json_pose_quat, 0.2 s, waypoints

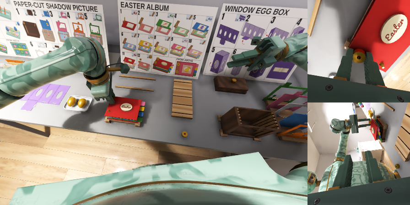R 452 -327 200, -4 99 -12, 14 -12 -98, 24. L 436 129 77, 1 0 -100, -100 0 -1, 21. Base. Head -7 60. Camera 164 -8 480, 49 -6 -87, -13 -99 0
{"right": {"position": [0.452, -0.327, 0.200], "rotation": [0.661, -0.747, -0.067, -0.030], "gripper": 0.024}, "left": {"position": [0.436, 0.129, 0.077], "rotation": [0.001, -0.709, 0.706, -0.003], "gripper": 0.021}, "base": [0.000, 0.000, 0.000], "head": [-0.129, 1.049]}

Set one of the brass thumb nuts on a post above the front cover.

{"right": {"position": [0.452, -0.326, 0.200], "rotation": [0.660, -0.748, -0.068, -0.032]}, "left": {"position": [0.438, 0.127, 0.077], "rotation": [0.002, -0.709, 0.706, -0.006], "gripper": 0.000}, "base": [0.000, 0.000, -0.001], "head": [-0.130, 1.047]}
